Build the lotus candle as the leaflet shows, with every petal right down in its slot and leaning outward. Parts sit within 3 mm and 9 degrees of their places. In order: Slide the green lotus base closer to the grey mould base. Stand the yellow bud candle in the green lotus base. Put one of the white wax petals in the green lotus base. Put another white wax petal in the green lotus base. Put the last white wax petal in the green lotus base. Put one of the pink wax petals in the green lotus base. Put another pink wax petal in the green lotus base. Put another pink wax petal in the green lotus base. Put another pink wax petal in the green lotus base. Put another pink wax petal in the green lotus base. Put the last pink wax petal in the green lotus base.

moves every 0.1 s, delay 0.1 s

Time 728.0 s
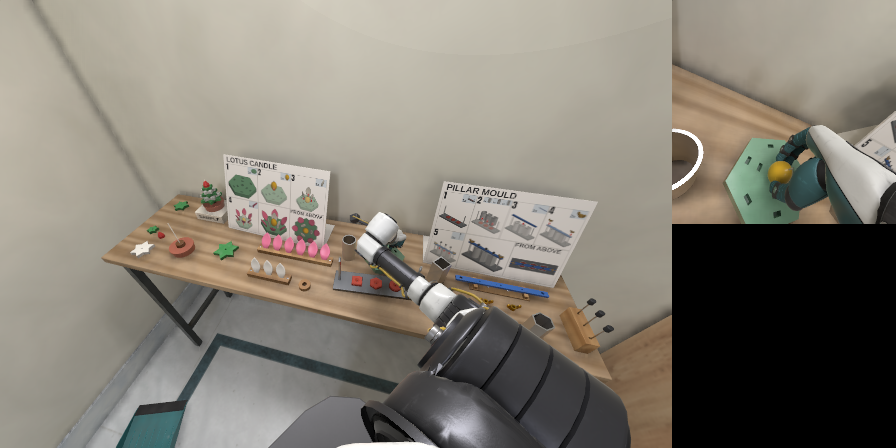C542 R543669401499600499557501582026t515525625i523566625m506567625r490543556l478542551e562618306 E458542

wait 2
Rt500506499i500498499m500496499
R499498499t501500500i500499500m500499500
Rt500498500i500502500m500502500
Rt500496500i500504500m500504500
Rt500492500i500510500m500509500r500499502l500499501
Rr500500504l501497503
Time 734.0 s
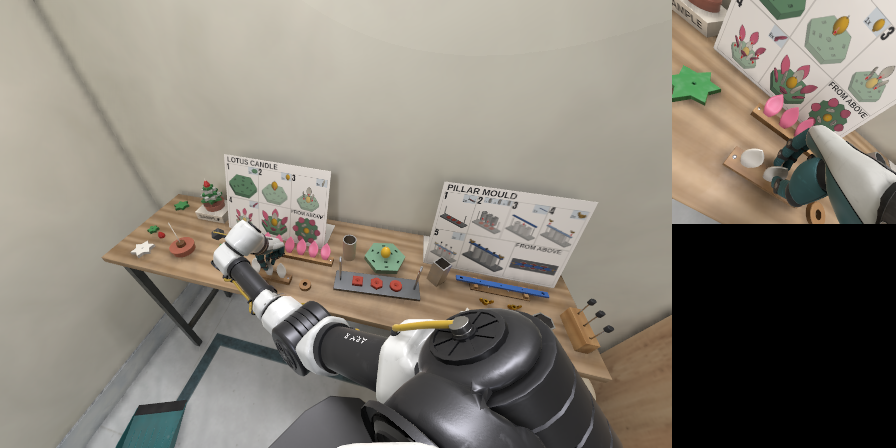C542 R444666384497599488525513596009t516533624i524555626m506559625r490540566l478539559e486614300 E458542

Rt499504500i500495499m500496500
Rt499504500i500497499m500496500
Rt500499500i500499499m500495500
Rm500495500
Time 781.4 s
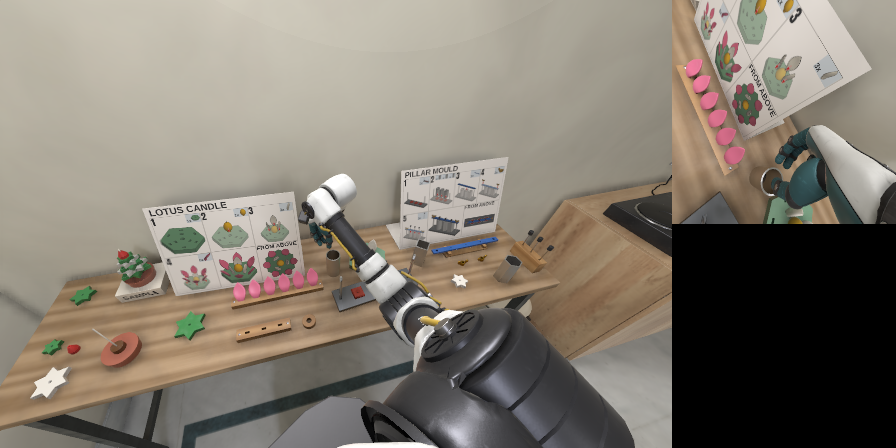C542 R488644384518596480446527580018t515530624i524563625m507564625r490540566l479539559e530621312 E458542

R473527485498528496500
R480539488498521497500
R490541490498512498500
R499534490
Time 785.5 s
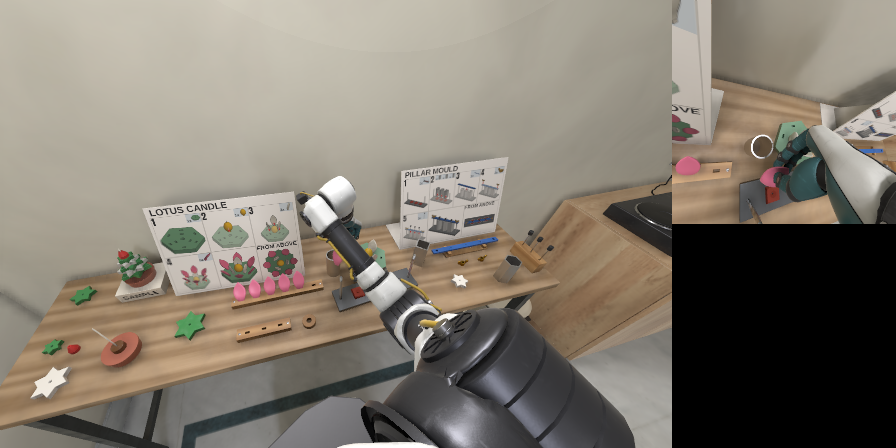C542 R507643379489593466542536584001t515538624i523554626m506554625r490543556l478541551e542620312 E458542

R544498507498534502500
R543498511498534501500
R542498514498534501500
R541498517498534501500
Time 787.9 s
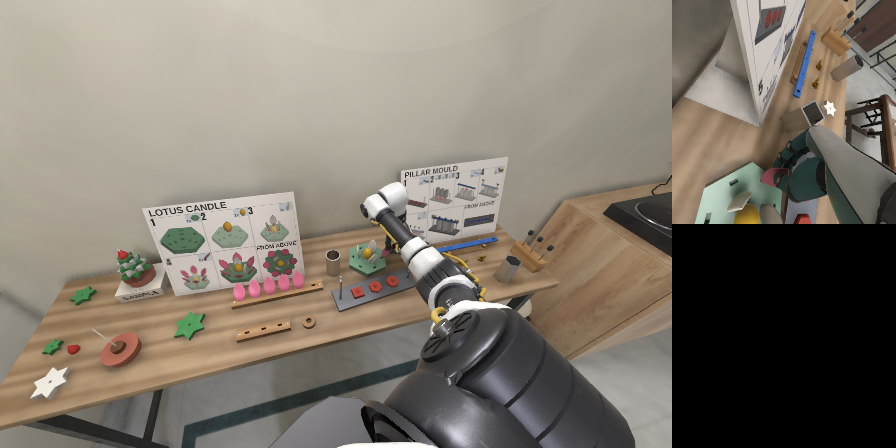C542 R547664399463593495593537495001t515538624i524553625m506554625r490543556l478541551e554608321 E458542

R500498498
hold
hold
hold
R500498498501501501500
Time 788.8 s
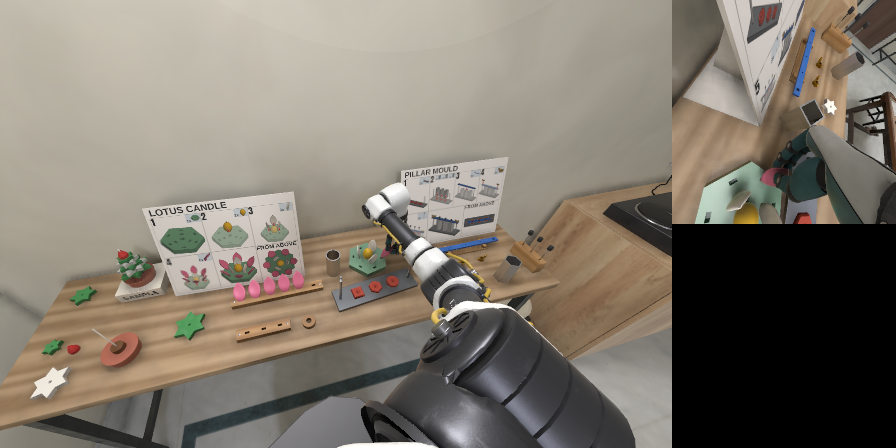C542 R547665398461592497592539494001t515538624i524553625m506554625r490543556l478541551e557608319 E458542

R499505498
R498506498
R499504499
R499502499t501514495m499494497
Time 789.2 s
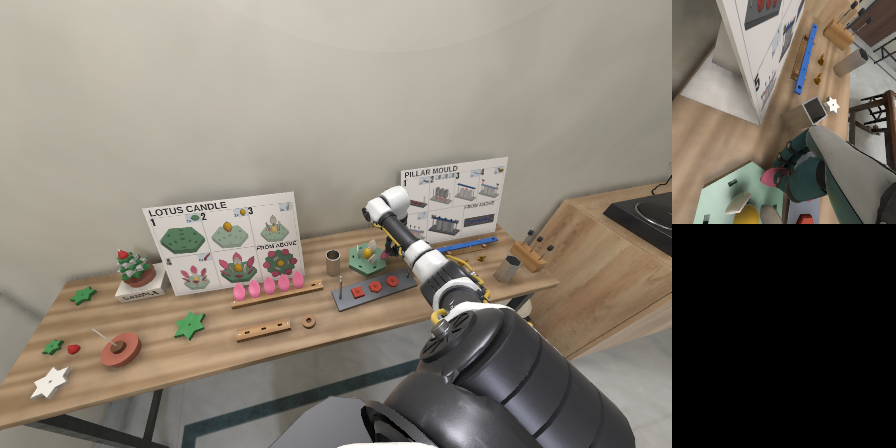C542 R547667398460592497592539494001t514538624i524553625m506554624r490543556l478541551e556609319 E458542

hold
hold
Rt501507498i499496499m500497499
Rt500499500i500499500m501500500
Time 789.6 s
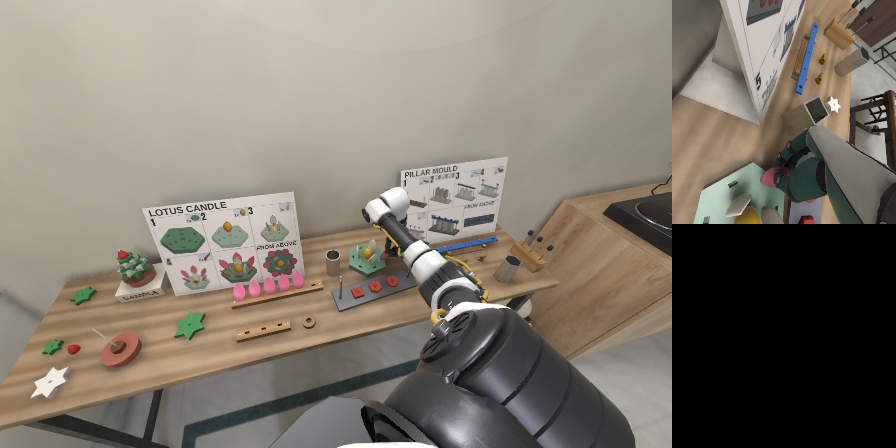C542 R547667398460592497592539494001t515538624i524553625m506554625r490543556l478541551e556609319 E458542

R499499498t500498500i500502500m500502500
Rt500496500i500504500m500504500
Rt500494500i501512501m500508500r500499502l500499501
Rt500493500i500509500r500497503l501498505
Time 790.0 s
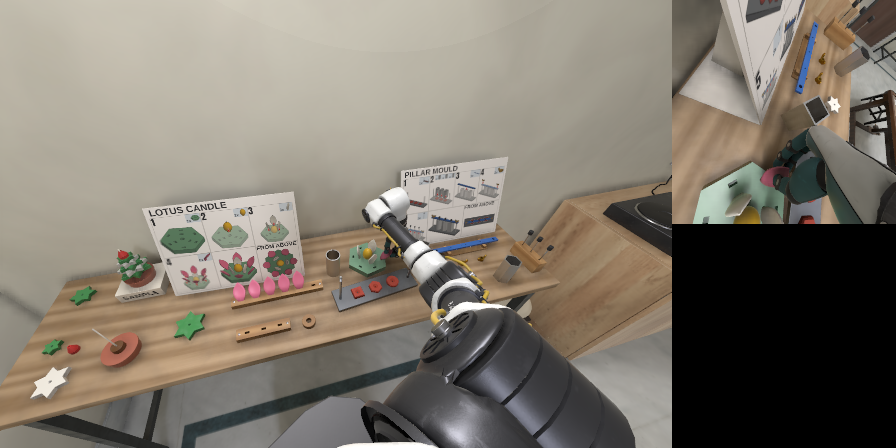C542 R547668398460592497592539494007t515534624i524556626m506557625r490543556l478541551e556609319 E458542

Rt500497500i500505499r500498506l500499504
Rr500499504l500499503
R500496499500500499500m500501500l500499504
R501494499500500498500r500500502l501499504
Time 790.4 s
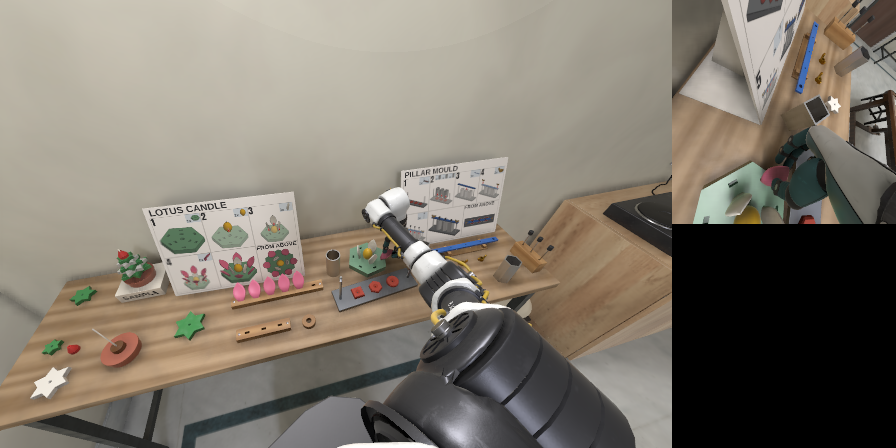C542 R547668398461592497592539494018t515530624i524563625m506563625r490540561l478540555e556609319 E458542

R502489499500500496500r500500502
R504482499500500493500r500500502
R504472498499500492500r500500502l500500501
R501463497499498492500r500500502
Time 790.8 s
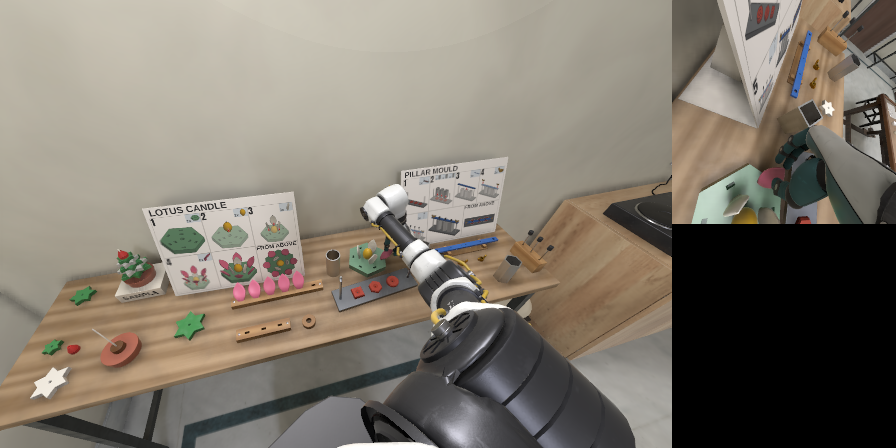C542 R549662398468595496594532494018t515530624i524563625m506563625r490540564l479539559e556608320 E458542

R486457494501488495500r500500502
R468456490503478499500
R456469487503470501500
R449482486502466501500
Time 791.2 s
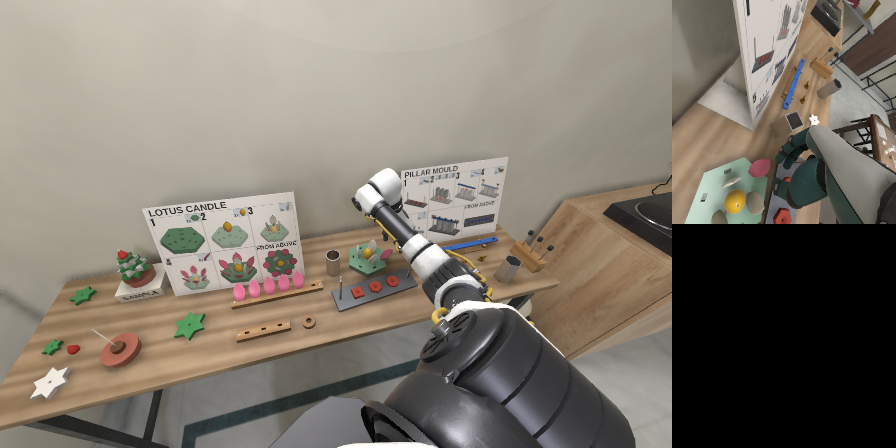C542 R541646395474596493595527515018t515530624i524563625m506563625r490540566l478539559e557609319 E458542

R445492485500465500500
R444496486500466498500
R444499486500466498500
R445499486500466499500
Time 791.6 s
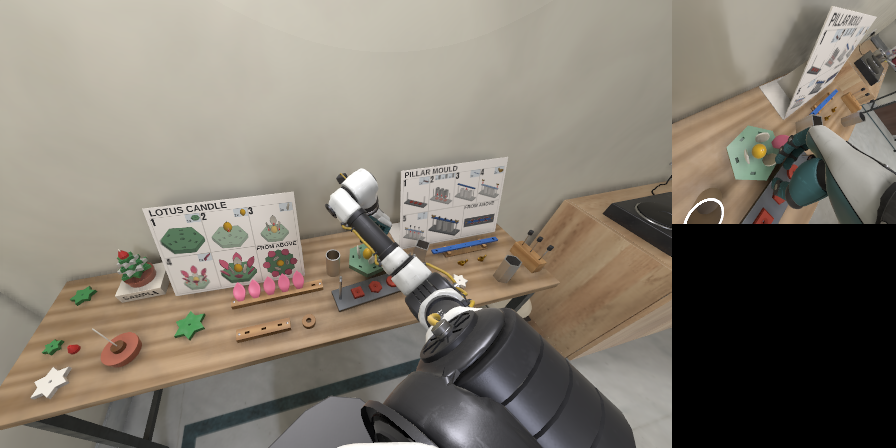C542 R518643389482597482576525560018t515530624i524563625m506563625r490540566l478539559e542618314 E458542

R446499486500466501500
R446499485500466501500
R446499485501465501500
R445501485501465501500
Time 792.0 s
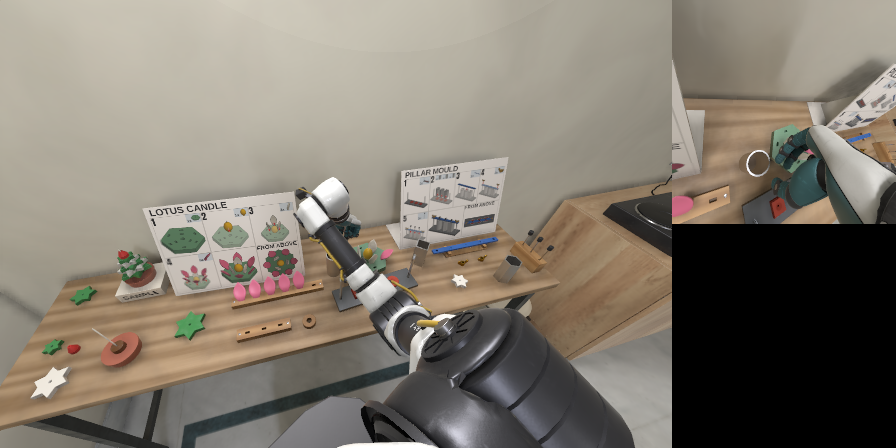C542 R496643383493597476537525589018t515530624i524563625m506563625r490540566l478539559e525624308 E458542

R446507485501465502500
R447515484501466502500
R457530487500472501500
R470541490500481501500
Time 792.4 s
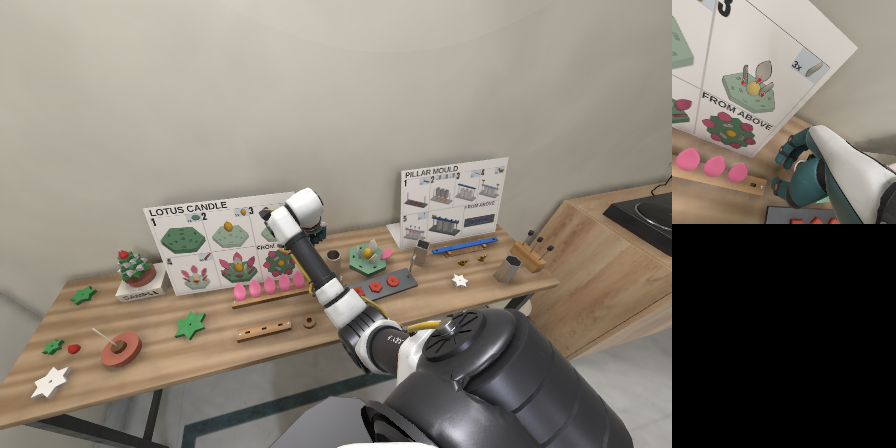C542 R474648377503597476489525596018t515530624i524563625m506563625r490540566l478539559e511626301 E458542

R486542491500490501500
R498534491
R503524491
R502514493
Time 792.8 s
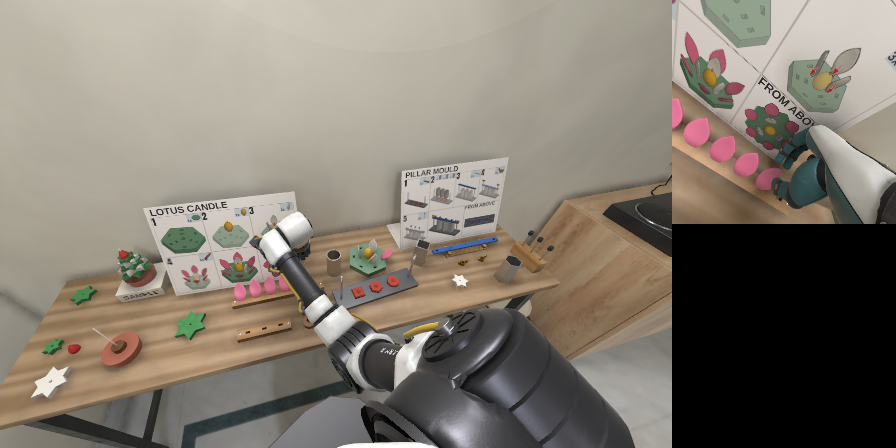C542 R469664374506597476476525594018t515530624i524563625m506563625r490540566l478539559e512629295 E458542

R501508495
R500503497
R500501498
hold
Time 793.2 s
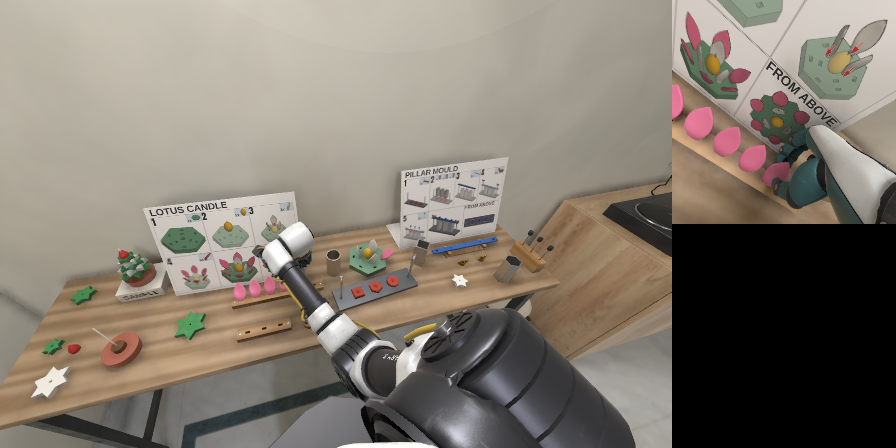C542 R469668373506597476477525594018t515530624i524563625m506563625r490540566l478539559e512629294 E458542

hold
hold
R500499500t500504500i500496500m500496500
R499499502
Rt500504500m500496500
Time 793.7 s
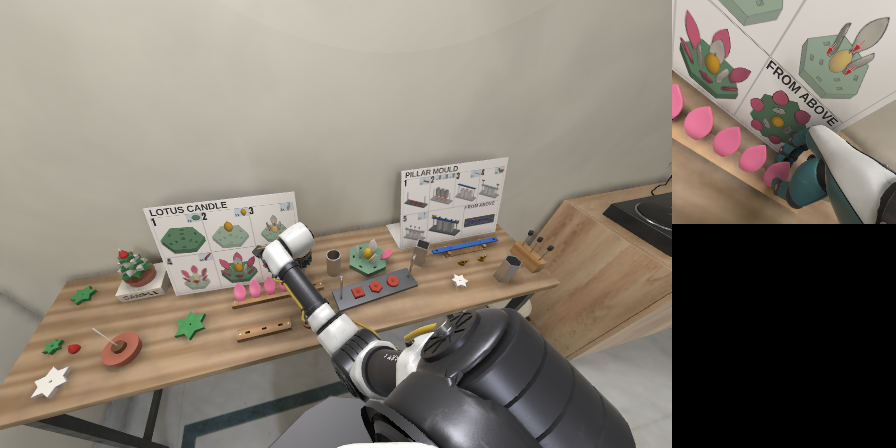C542 R469668373506597476477525594015t515532624i524562625m506561625r490540566l478539559e512629294 E458542

Rt500504500i500496500m500496500
Ri500496500m500496500
Rt500504500i500496500m500496500
Rt500504500i500496500m500496500
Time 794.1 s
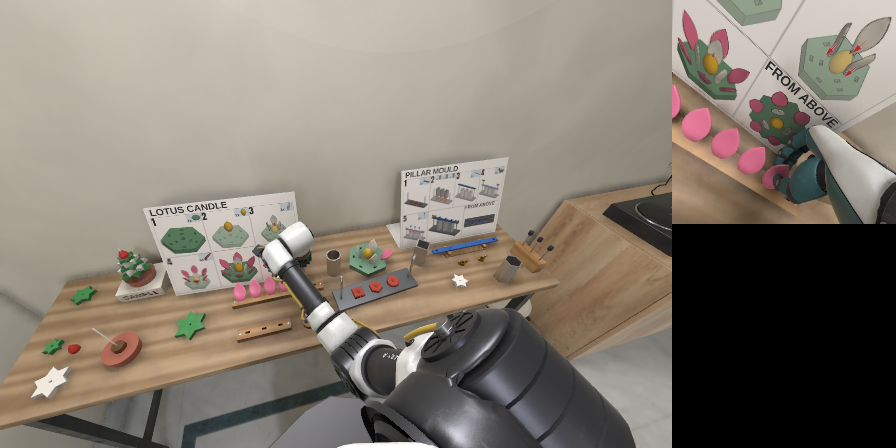C542 R469668374506597476477525594006t515536624i524557625m506557625r490540566l478539559e512629294 E458542

Rt500499500i500496500m500501500
Rt501502499i499499499m500499499
R500499499t501509497i499498499m500496498r500500499l501501499
Rt502516495i498496498m500493497r500500497l501500497
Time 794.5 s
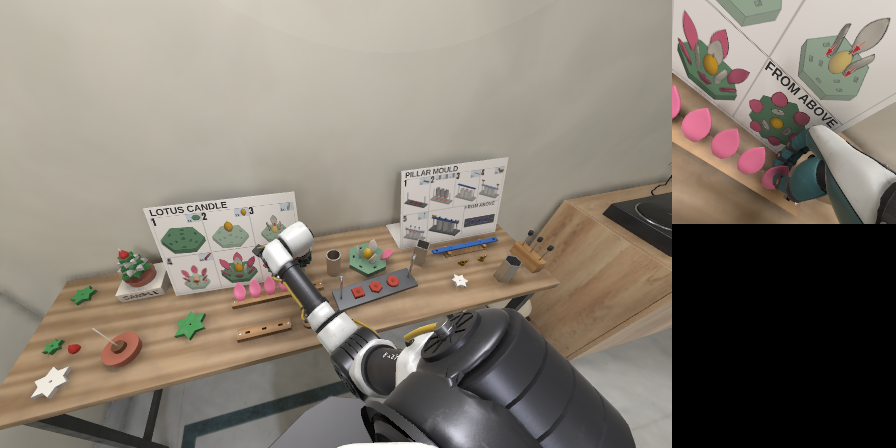C542 R469668374506597476477525594004t515536624i524555625m506556625r490540566l478539559e512629294 E458542

Rt502516495i499494498l501500497
Ri498493497m499493497r500500497l501500497
Rt501514495r500500497l501500497
Rm499492496
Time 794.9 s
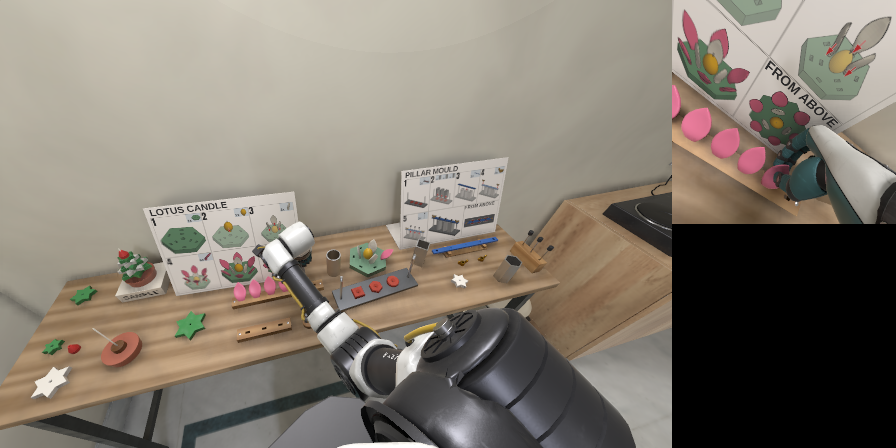C542 R469668374506597476477525594001t515539624i523555625m506555625r490540562l479539556e512629295 E458542

R499497500r500500497l500500498
R499494501
R499488502r500501497l500501498
R499481503
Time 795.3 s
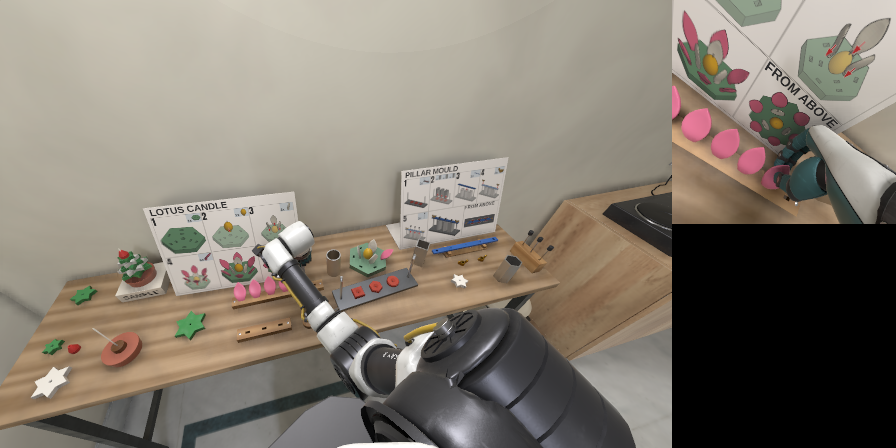C542 R469667374506597476477525594001t515538624i523555625m506555625r490540559l479539554e512629295 E458542

R499471504
R500462505500497500500r499501499l500501499
R507456503500487500500
R516458500499476499500
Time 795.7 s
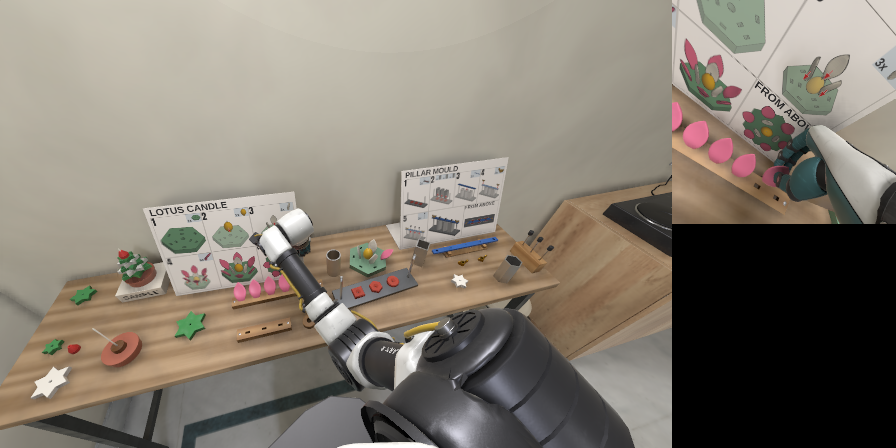C542 R469654376507597476473524593001t515539624i523555625m506555625r490541557l479541552e512626301 E458542

R522469496498468499500r500501499l500501499
R525481494498465499500
R527491492498464498500
R526495490498465498500
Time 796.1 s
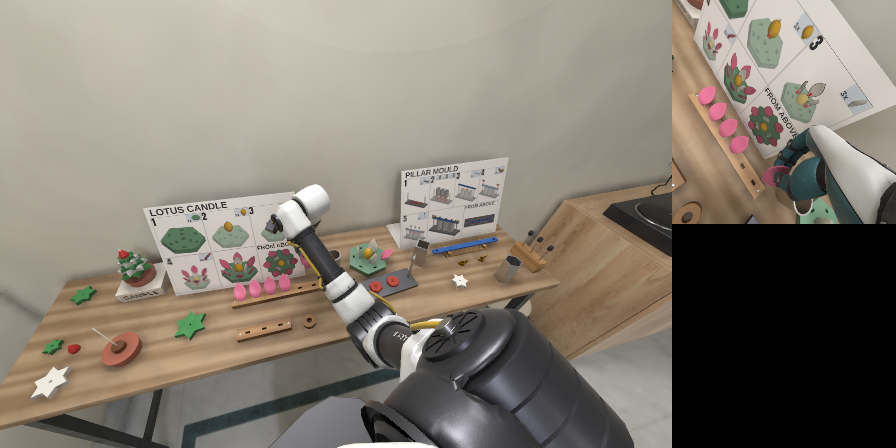C542 R479643375519596481435527571001t515539624i523555625m506555625r490542556l478542551e526624308 E458542

R525497490498465499500
R526499491498464498500
R526499492498464498500
R526499493499464498500
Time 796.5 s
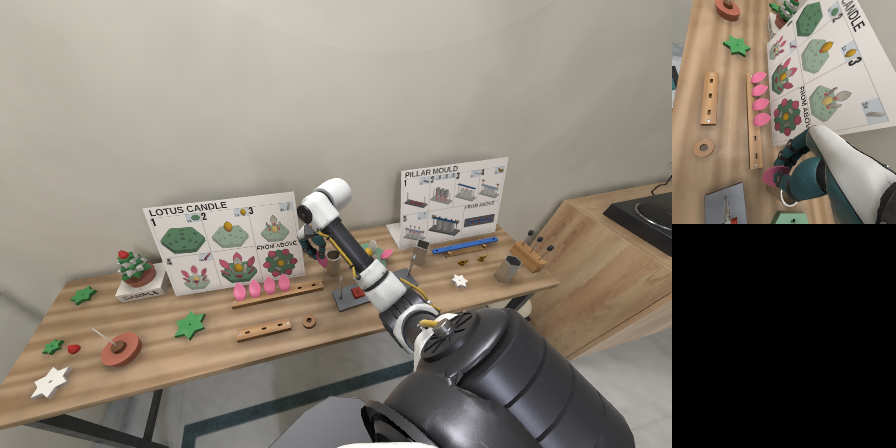C542 R490643372530595492409531528001t515539624i523555625m506555625r490542556l478542551e542620313 E458542

R526499494499465498500
R526499495499465498500
R525499497500465498500
R525499499500466498500
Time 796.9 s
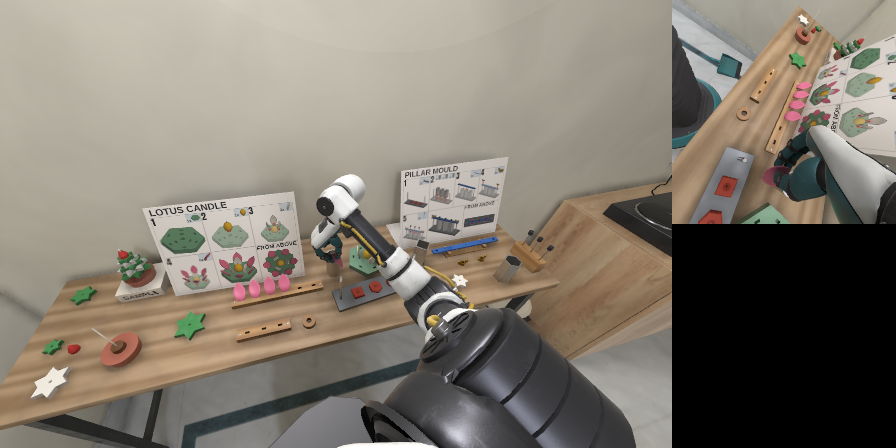C542 R501643371533594508408534479001t515538624i523555625m506555624r490542556l478542551e552614316 E458542

R525499500500465498500
R525499501501465498500
R525499503501465499500
R525499504501465499500t500514495i500494498r500501499
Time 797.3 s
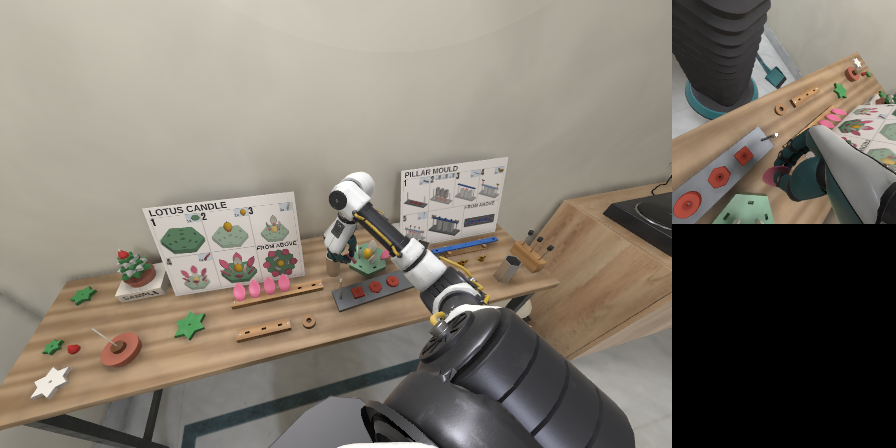C542 R512643372527593525432537437001t515538624i523555625m506555624r490542556l478542551e559609318 E458542

R524498505502465499500
R524498507503465500500
R525499508503465500500
R524499509503465499500
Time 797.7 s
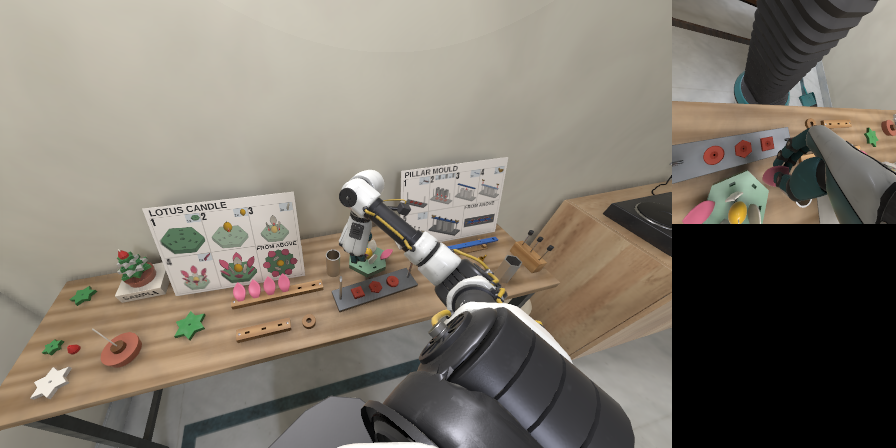C542 R522643376510592538472539413001t515538624i524555625m506555625r490543556l478542551e567604318 E458542

R524500509502465499500
R524502509501465499500
R522504509501468499500
R518506508502473499500
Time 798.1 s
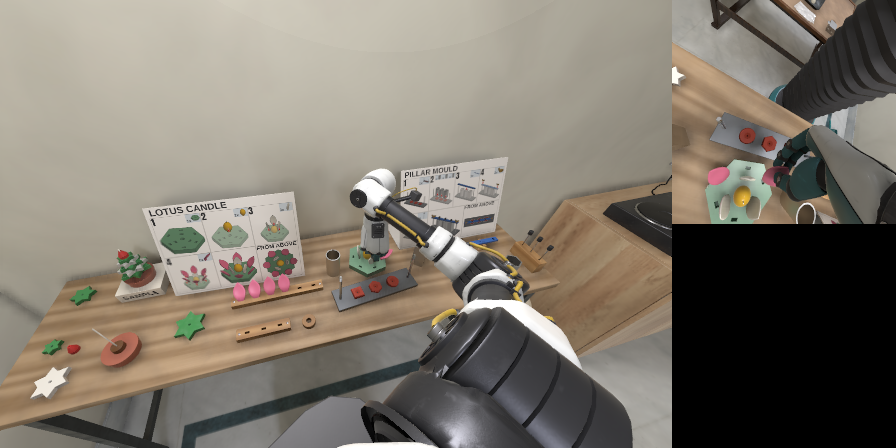C542 R531644380491591541518542411001t515538624i524555625m506555625r490543556l478542551e572599318 E458542

R512507505501481499500
R507507502501489500500
R502504500501495500500
hold
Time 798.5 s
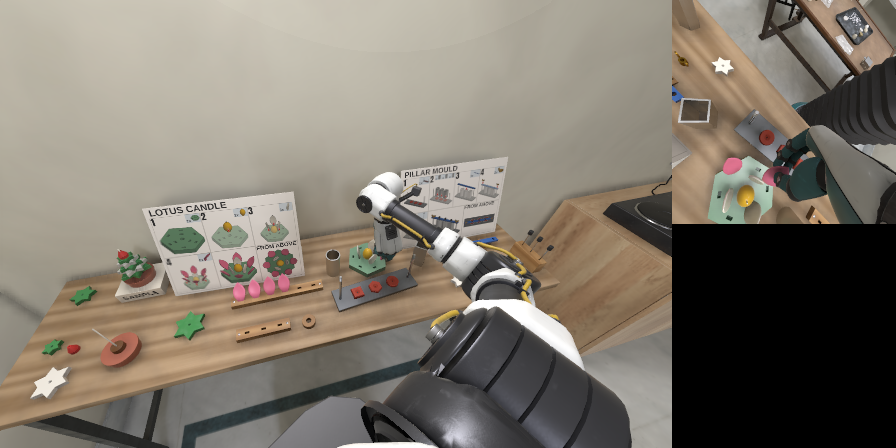C542 R536648382481590539539543419001t515538624i524555625m506555625r490543556l478542551e574599317 E458542

R499499499
hold
hold
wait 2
R498499500
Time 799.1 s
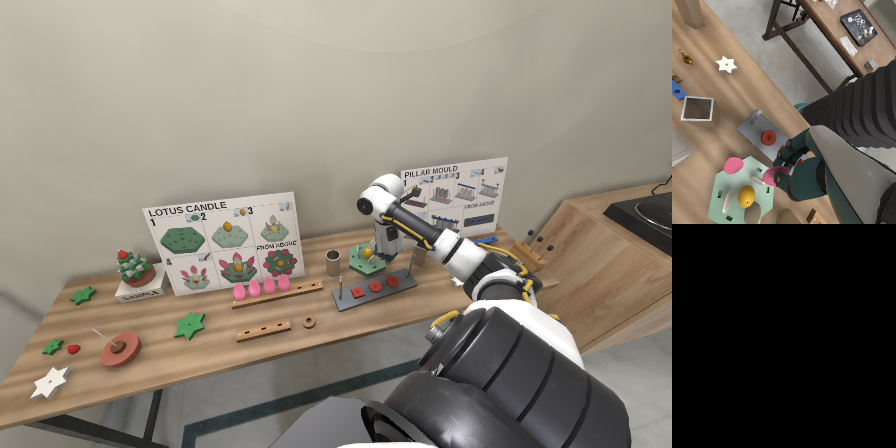C542 R536648382481590539540543419001t515538624i524555625m506555625r490543556l478542551e574599316 E458542

hold
hold
hold
R500506499498500499500
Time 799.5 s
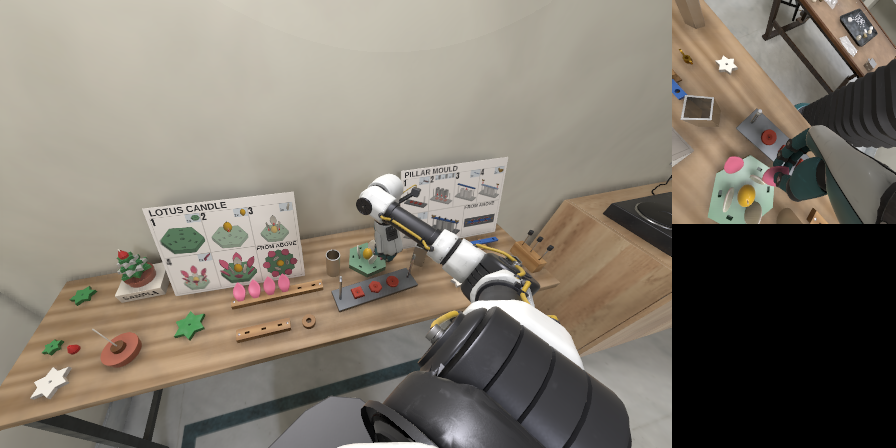C542 R536648383481590539540543419001t515538624i524555625m506555625r490543556l478542551e573600316 E458542

R500515499496500498500
R499524499
R499529499499500499500
R499526498
